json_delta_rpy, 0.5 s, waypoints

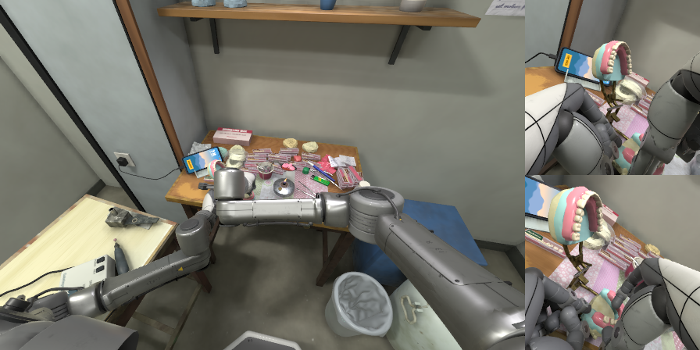R 577 177 45, 5 1 -100, 100 -7 5, 15, tips 16 28 122, 18 73 124, 7 47 80, -11 43 71. L 575 213 31, 64 -57 -52, -68 -73 -4, 0, tips 22 -48 87, 18 -54 135, 7 -47 81, -10 -44 71. Camera 134 18 627, 69 13 -71, 19 -98 0

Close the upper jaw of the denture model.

{"right": {"position": {"x": 9.8, "y": 1.9, "z": 70.0}, "grip": 0.44, "thumb": {"thumb_x": -4.9, "thumb_y": -23.5, "thumb_z": 10.7}, "index": {"index_x": -0.8, "index_y": 18.0, "index_z": 9.9}, "middle": {"middle_x": -0.3, "middle_y": 0.2, "middle_z": -0.3}, "ring": {"ring_x": 0.0, "ring_y": 0.2, "ring_z": -0.6}}, "left": {"position": {"x": 0.0, "y": -0.1, "z": 2.0}, "rotation": {"roll": 0.3, "pitch": 0.4, "yaw": 0.0}, "thumb": {"thumb_x": 0.2, "thumb_y": -0.1, "thumb_z": 0.0}, "index": {"index_x": -1.1, "index_y": -5.4, "index_z": 1.1}, "middle": {"middle_x": 0.4, "middle_y": 0.0, "middle_z": -0.4}, "ring": {"ring_x": 0.2, "ring_y": 0.7, "ring_z": 0.4}}}
